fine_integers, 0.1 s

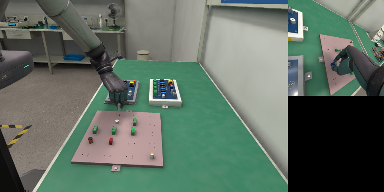R 516 77 47, 0 0 -100, 78 -63 0, 3, tips 15 33 124, 16 59 126, 6 44 65, -10 41 57, -22 41 52. Base. Camera 646 -589 422, -4 89 -45, 100 6 2
51594,7671,4665,-28331,-13566,62,297,1483,3336,12402,1576,5897,12575,641,4369,6505,-967,4066,5737,-2155,4063,5196,0,0,0

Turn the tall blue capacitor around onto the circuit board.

51733,10144,6503,-25750,-18089,-32,0,1587,4441,12064,1757,4706,12106,641,4469,6305,-974,4081,5707,-2133,4089,5114,0,-7,0
